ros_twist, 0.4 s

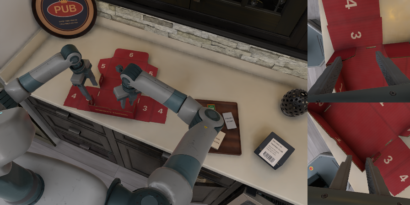R 577 16 117, 3 18 -98, 68 -72 -11, 32. L 624 224 84, -1 -14 -99, 100 6 -1, 79. Base. Camera 14 -276 1151, 50 14 -85, 26 -96 -1

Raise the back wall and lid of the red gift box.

right_twist: {linear: {x: -0.044, y: 0.182, z: -0.044}, angular: {x: 0.10, y: -0.25, z: 1.51}}
right_gripper: {position: 0.032}
left_twist: {linear: {x: 0.000, y: 0.001, z: 0.000}, angular: {x: 0.00, y: 0.00, z: 0.00}}
left_gripper: {position: 0.080}
cmd_vel: {linear: {x: 0.000, y: 0.000}, angular: {z: 0.000}}
